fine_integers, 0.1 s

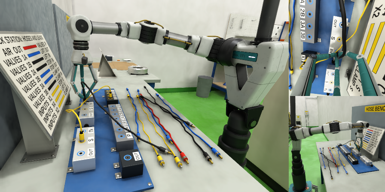R 732 -196 90, 0 0 -100, 94 -34 0, 3, tips 0 -7 199, 9 6 199, -5 4 198. Base. Camera 682 523 354, -29 -89 -35, -96 29 6
73240,-19647,9025,-25717,-18030,6,297,0,-664,19860,874,616,19914,-522,356,19845,0,0,0

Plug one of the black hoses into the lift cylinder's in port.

73232,-19717,8533,-25665,-18080,47,1145,0,888,19256,-1225,-735,18961,1278,-744,18993,-4,10,-2
